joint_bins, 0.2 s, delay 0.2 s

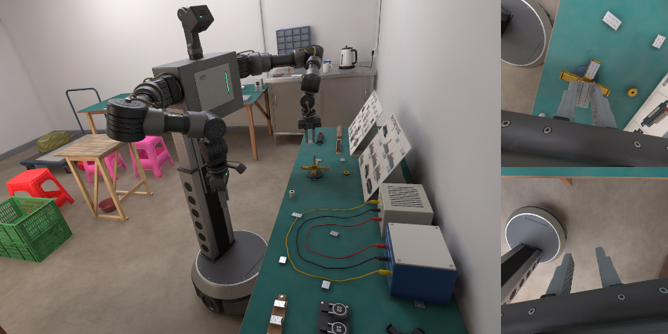R joints 97 51 -116 124 -71 -7 -54, 413 -335 216, 0 1 -100, 56 -83 0, 33. L joints 90 48 -112 121 -70 -12 101, 416 316 182, 0 0 -100, 86 50 0, 21. Torso joints 876. Base. Camera 1056 -908 780, -58 67 -46, 79 60 -13

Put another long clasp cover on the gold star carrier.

128 127 128 127 128 129 128 77 128 128 128 127 128 128 127 0 128 128 128 115
